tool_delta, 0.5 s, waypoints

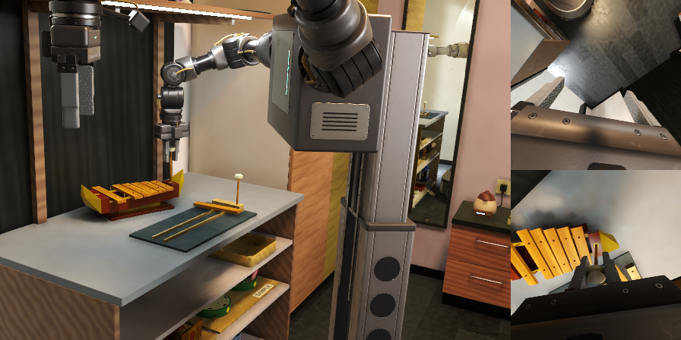R -269 422 1810, -1 100 3, 74 -1 67, 25. L -248 121 777, 0 100 0, 13 0 -99, 110. Base. Camera 588, 1 24 97, 100 -5 0

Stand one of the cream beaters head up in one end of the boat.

R498502513501501500475 L500500500 B500500500
